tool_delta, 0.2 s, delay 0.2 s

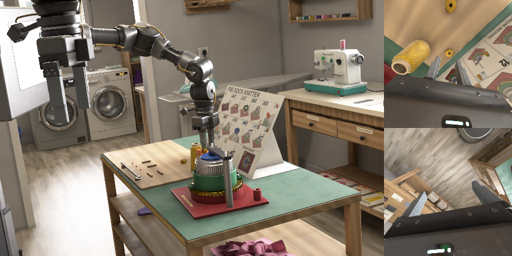R -213 130 820, 0 100 0, 8 0 100, 110. L 12 476 1786, 0 100 0, 60 0 80, 36. Base. Camera 557, -2 22 98, 99 10 0

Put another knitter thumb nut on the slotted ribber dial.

R500500500 L502503518500500500500 B500500500
